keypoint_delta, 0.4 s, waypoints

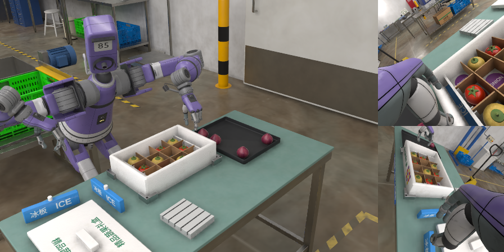R -526 672 1193, 0 100 0, 100 -1 9, 32, tips 15 23 124, 21 70 126, 4 70 126, -13 70 122. L -19 769 1499, -3 100 -6, -56 3 83, 35, tips 15 -12 124, 15 -82 125, 6 -43 74, -10 -40 66. Base. Camera 905, -2 46 89, 100 4 0

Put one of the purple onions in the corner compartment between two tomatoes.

R500500500495500499504500500t500500500i500500500m500500500r500500500 L544528590522501522472501494t500500500i500500500m500500500r500500500 B500500500
